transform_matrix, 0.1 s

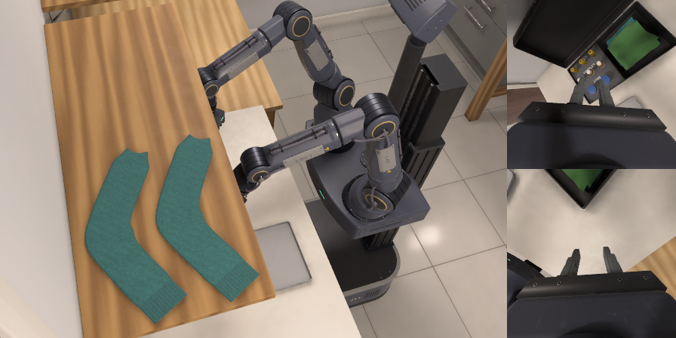R 522 -139 178, 5 6 -100, 75 -66 0, 44. L 587 173 237, 55 1 -83, -61 -68 -41, 24. Base. Camera 724 866 1466, -20 -54 -82, -95 30 3
right matrix: 0.656 0.753 0.046 0.522 0.751 -0.658 0.057 -0.139 0.073 -0.002 -0.997 0.178; gripper: 0.044
left matrix: 0.568 -0.609 0.554 0.587 -0.736 -0.677 0.010 0.173 0.369 -0.413 -0.832 0.237; gripper: 0.024
base: 0.000 0.000 0.000

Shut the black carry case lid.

right matrix: 0.695 0.718 0.040 0.510 0.716 -0.696 0.052 -0.149 0.066 -0.007 -0.998 0.178; gripper: 0.046
left matrix: 0.473 -0.620 0.626 0.615 -0.810 -0.585 0.033 0.165 0.346 -0.523 -0.779 0.247; gripper: 0.027
